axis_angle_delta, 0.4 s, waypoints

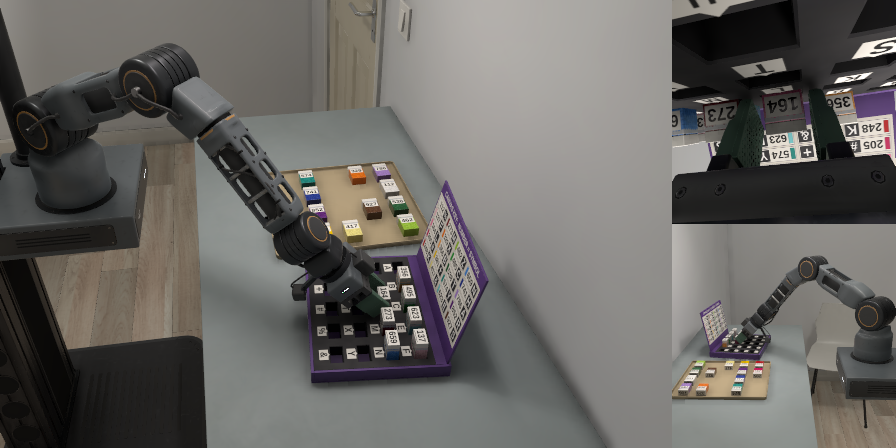R 609 -353 53, 68 -7 -73, 10 99 0, 43. Base. Camera 383 -1138 804, 15 79 -59, 98 -18 2

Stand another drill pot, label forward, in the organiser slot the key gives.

position: -0.5 0.0 0.4; rotation: -0.69 0.66 0.30 0.9; gripper: 4.3
base: 0.0 0.0 0.0
